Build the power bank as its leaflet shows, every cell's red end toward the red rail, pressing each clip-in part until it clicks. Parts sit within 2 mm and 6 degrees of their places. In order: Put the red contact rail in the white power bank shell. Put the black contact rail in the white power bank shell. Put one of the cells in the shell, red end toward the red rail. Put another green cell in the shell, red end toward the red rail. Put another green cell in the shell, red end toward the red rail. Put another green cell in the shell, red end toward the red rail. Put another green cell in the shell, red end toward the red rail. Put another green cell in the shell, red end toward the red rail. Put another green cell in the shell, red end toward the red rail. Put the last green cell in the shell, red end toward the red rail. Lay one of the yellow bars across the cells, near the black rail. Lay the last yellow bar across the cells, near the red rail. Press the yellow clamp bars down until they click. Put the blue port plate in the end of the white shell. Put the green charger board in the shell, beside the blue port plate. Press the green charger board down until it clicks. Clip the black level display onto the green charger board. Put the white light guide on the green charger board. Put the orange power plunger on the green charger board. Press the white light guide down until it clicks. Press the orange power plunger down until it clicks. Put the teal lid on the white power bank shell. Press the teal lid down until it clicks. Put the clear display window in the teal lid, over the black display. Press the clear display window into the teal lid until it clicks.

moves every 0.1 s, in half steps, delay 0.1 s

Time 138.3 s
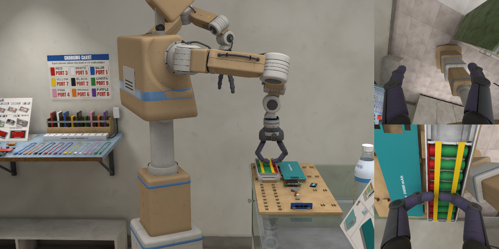C512 R577630677500600500400500508010t500486630i500513631e570534631 L545574798500600500535500406126t500575646i500426647e496484818

R477502502
R479502503
R484506501
R494508499
R498510499
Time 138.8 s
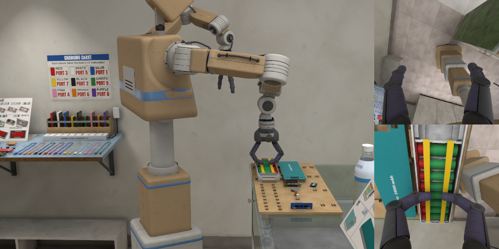C512 R573632678500600500400500508017t500482630i500516631e570536631 L545574798500600500535500406126t500575646i500426647e496484818

R498508499
R496506500
hold
Rt500500501
Ri500501501
R496502498t500504501i500497501
R496494498t500505499i500494498
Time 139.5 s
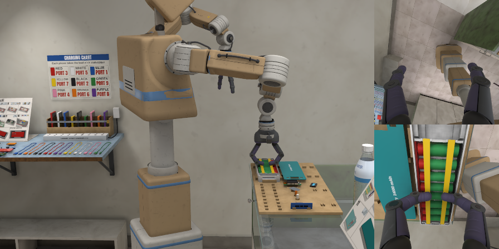C512 R573633678500600500400500508017t500483629i500516630e570536631 L545574798500600500535500406126t500575646i500426647e496484818

R496484498t500511494i500484491
R497472501t500516489i500476483
R497464496t500513492i500481488
R499470479500504500500t500494504i500508506
R503480457500512500500t500493506
